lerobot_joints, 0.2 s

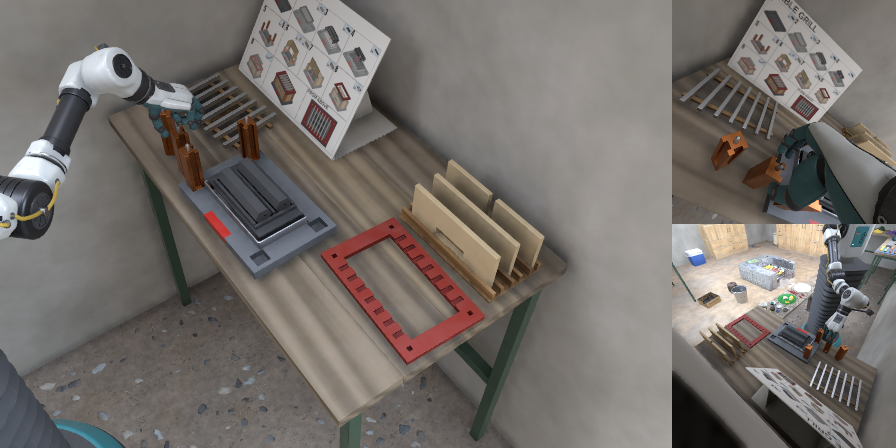R joints 43 0 58 -27 -75 49, 640 -303 132, 0 0 -100, 67 -74 0, 43, tips 15 18 124, 24 76 125, 7 76 125, -10 40 66, -21 39 59. Torso joints 405. Base. Camera -371 -807 1071, 65 11 -76, 17 -99 0
{"j1.pos": 43.1, "j2.pos": -0.2, "j3.pos": 58.2, "j4.pos": -27.5, "j5.pos": -75.4, "j6.pos": 48.9, "grip.pos": 45, "thumb_x.pos": 15.0, "thumb_y.pos": 18.0, "thumb_z.pos": 124.1, "index_x.pos": 23.8, "index_y.pos": 75.6, "index_z.pos": 125.4, "middle_x.pos": 6.8, "middle_y.pos": 76.2, "middle_z.pos": 125.3, "ring_x.pos": -9.6, "ring_y.pos": 40.0, "ring_z.pos": 66.0, "little_x.pos": -21.4, "little_y.pos": 38.7, "little_z.pos": 59.3, "t1.pos": 405.2, "forward.pos": 0.0, "left.pos": 0.0, "turn_left.pos": 0.0}

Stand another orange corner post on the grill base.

{"j1.pos": 42.5, "j2.pos": -0.1, "j3.pos": 56.4, "j4.pos": -27.8, "j5.pos": -73.2, "j6.pos": 50.0, "grip.pos": 45, "thumb_x.pos": 15.2, "thumb_y.pos": 17.8, "thumb_z.pos": 124.1, "index_x.pos": 23.8, "index_y.pos": 75.3, "index_z.pos": 125.4, "middle_x.pos": 6.7, "middle_y.pos": 76.2, "middle_z.pos": 125.3, "ring_x.pos": -9.7, "ring_y.pos": 40.0, "ring_z.pos": 66.1, "little_x.pos": -21.2, "little_y.pos": 38.6, "little_z.pos": 59.2, "t1.pos": 405.2, "forward.pos": 0.1, "left.pos": -0.2, "turn_left.pos": 0.0}
